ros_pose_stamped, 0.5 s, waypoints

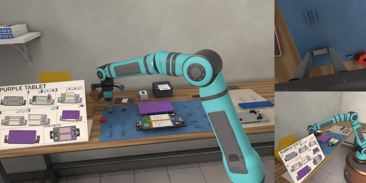R 651 543 30, 0 0 -100, -100 9 0, 41. Base. Camera -385 520 614, 89 -13 -43, -16 -99 -5
pose: {position: {x: 0.6508, y: 0.5430, z: 0.0304}, orientation: {x: 0.674, y: -0.738, z: 0.001, w: 0.002}}
gripper: {position: 0.0412}
base: {forward: 0.0000, left: 0.0000, turn_left: 0.000}

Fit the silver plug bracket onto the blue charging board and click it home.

pose: {position: {x: 0.6501, y: 0.5430, z: 0.0196}, orientation: {x: 0.677, y: -0.736, z: 0.001, w: 0.001}}
gripper: {position: 0.0292}
base: {forward: 0.0000, left: -0.0002, turn_left: 0.000}
